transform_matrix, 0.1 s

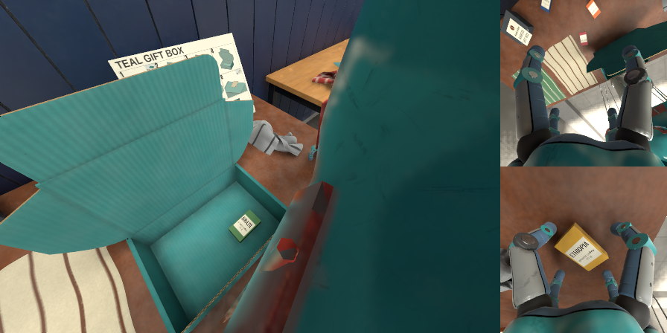R 87 -513 26, 0 1 -100, -49 87 1, 100, tips 0 -57 123, 56 0 123, 0 56 123, -56 0 123. L 483 -11 522, 0 0 -100, 0 -100 0, 126, tips 0 73 123, 73 0 123, 0 -73 123, -73 0 123. Base. Head -58 52. Camera 115 -64 450, 33 -52 -79, -85 -53 0
right matrix: -0.871 -0.492 0.005 0.087 -0.492 0.871 0.011 -0.513 -0.010 0.008 -1.000 0.026; gripper: 0.100; thumb: 0.000 -0.057 0.123; index: 0.056 0.000 0.123; middle: 0.000 0.056 0.123; ring: -0.056 0.000 0.123
left matrix: 1.000 0.001 -0.001 0.483 0.001 -1.000 0.000 -0.011 -0.001 0.000 -1.000 0.522; gripper: 0.126; thumb: 0.000 0.073 0.123; index: 0.073 0.000 0.123; middle: 0.000 -0.073 0.123; ring: -0.073 0.000 0.123
base: 0.000 0.000 0.000
head: -1.012 0.908

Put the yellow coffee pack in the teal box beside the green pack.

right matrix: -0.870 -0.492 0.005 0.087 -0.492 0.870 0.011 -0.514 -0.009 0.007 -1.000 0.022; index: 0.057 0.000 0.123; middle: 0.000 0.057 0.123
left matrix: 1.000 0.001 0.000 0.483 0.001 -1.000 0.000 -0.011 0.000 0.000 -1.000 0.521
head: -1.009 0.908
